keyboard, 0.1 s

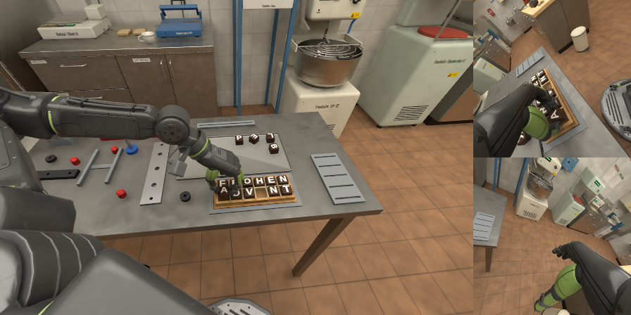R 533 142 67, 0 100 0, 45 0 89, 96, tips 15 -12 123, 21 106 124, 4 106 125, -13 107 122, -28 104 102. L -32 444 302, -4 100 -8, -100 -5 -6, 24, tips 15 -25 124, 24 -65 125, 7 -64 125, -10 -41 58, -21 -41 53. Base. Head 27 47. Camera 489, 0 73 69, 100 0 0

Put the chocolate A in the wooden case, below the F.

R> a1 L> a2 f1 s1 i2 l2 x15
